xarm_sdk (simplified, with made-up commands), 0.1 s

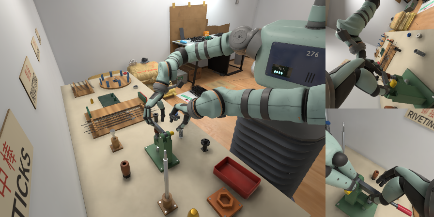R 519 -257 177, 3 34 -94, 100 -9 0, 31, tips 13 17 104, 18 61 106, 4 61 105. L 488 -185 191, 31 -25 -92, 9 97 -24, 19, tips 13 -17 104, 13 -61 105, 5 -36 62. Camera 806 206 578, -48 -70 -53, -81 58 -4
right.set_servo_cartesian([519.0, -257.1, 177.4, 180.0, -20.1, 85.0])
right.set_gripper_position(329)
right.move_thumb(12.8, 17.0, 104.2)
right.move_index(17.7, 60.7, 105.6)
right.move_middle(3.6, 61.0, 105.3)
left.set_servo_cartesian([487.6, -184.9, 190.6, -165.4, 18.9, 179.6])
left.set_gripper_position(203)
left.move_thumb(12.6, -17.1, 104.4)
left.move_index(13.0, -61.4, 104.9)
left.move_middle(5.1, -36.4, 62.2)

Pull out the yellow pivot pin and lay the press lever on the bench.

right.set_servo_cartesian([519.4, -256.6, 176.7, 180.0, -20.0, 85.0])
right.set_gripper_position(328)
right.move_thumb(12.9, 16.8, 104.7)
right.move_index(17.6, 60.9, 105.6)
right.move_middle(3.5, 60.5, 104.8)
left.set_servo_cartesian([487.7, -188.1, 174.1, -167.5, 17.3, 178.2])
left.set_gripper_position(201)
left.move_thumb(12.8, -16.7, 104.4)
left.move_index(13.0, -61.6, 105.2)
